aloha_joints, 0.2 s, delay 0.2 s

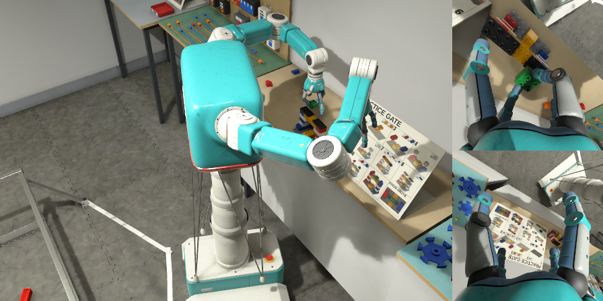R joints 86 75 -50 111 -68 110 143, 381 -293 409, -1 0 -100, -15 99 0, 126, tips 0 -73 123, 72 0 123, 0 72 123, -72 0 123. L joints 67 51 -67 114 -99 90 -90, 398 180 164, 0 0 -100, -97 -26 0, 25, tips 0 18 123, 77 0 122, 0 -20 123, -76 0 121. Torso joints 503. Base. Camera -105 -1381 1375, 6 74 -67, 99 -13 -5
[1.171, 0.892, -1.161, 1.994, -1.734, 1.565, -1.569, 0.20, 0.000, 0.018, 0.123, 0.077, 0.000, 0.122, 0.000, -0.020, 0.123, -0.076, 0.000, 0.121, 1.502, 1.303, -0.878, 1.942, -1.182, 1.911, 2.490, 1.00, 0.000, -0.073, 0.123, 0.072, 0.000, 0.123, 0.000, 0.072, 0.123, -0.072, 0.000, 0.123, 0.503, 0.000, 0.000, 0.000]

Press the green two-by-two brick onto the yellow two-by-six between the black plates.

[1.166, 0.790, -1.200, 1.945, -1.790, 1.552, -1.496, 0.08, 0.000, -0.005, 0.108, 0.076, 0.000, 0.122, 0.000, 0.012, 0.100, -0.076, 0.000, 0.121, 1.502, 1.302, -0.879, 1.940, -1.183, 1.911, 2.489, 1.00, 0.000, -0.073, 0.123, 0.072, 0.000, 0.123, 0.000, 0.072, 0.123, -0.072, 0.000, 0.123, 0.503, -0.001, 0.000, 0.000]
